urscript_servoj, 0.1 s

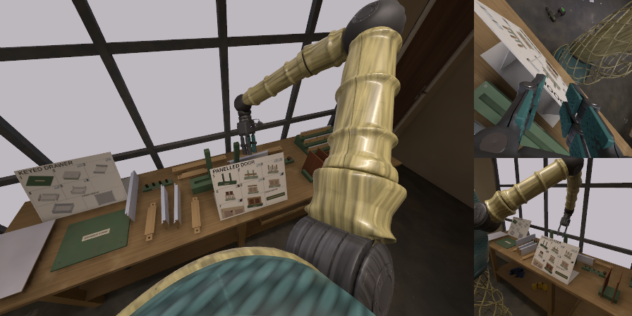R joints 146 49 4 104 -40 -76 -6, 562 -493 1140, -47 17 -87, -17 95 28, 33. Torso joints 817. Base. Head -39 43. Camera 115 -52 1670, 57 -46 -69, -62 -78 0
servoj([2.5509, 0.8516, 0.0613, 1.8125, -0.7030, -1.3264, -0.0976])
rq_move(180)
set_torso([0.817])
set_base([0.000, 0.000, 0.0000])
set_head([-0.6749, 0.7541])

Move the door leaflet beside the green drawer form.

servoj([2.5358, 0.8955, 0.1119, 1.8118, -0.7490, -1.3545, -0.2863])
set_base([0.000, 0.000, 0.0001])
